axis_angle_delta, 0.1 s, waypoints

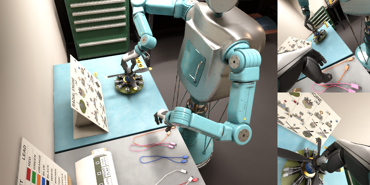R 431 -184 142, 2 -1 -100, 93 -38 2, 11, tips 5 34 123, 18 62 125, 4 58 124. L 372 240 113, 0 0 -100, -26 97 0, 40, tips 15 -19 124, 21 -74 126, 4 -74 125. Base. Camera 676 766 962, -22 -66 -72, -95 30 2

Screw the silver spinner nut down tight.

right position: 0.0 0.1 0.0; rotation: -0.02 0.00 -1.00 31.5; gripper: 0.0; thumb: 1.6 3.7 -1.8; index: 0.1 -2.6 -1.1; middle: 0.1 -1.0 -0.5
left position: 0.0 0.0 0.0; thumb: 0.0 0.0 0.0; index: 0.0 0.0 0.0; middle: 0.0 0.0 0.0
base: 0.0 0.0 -0.1
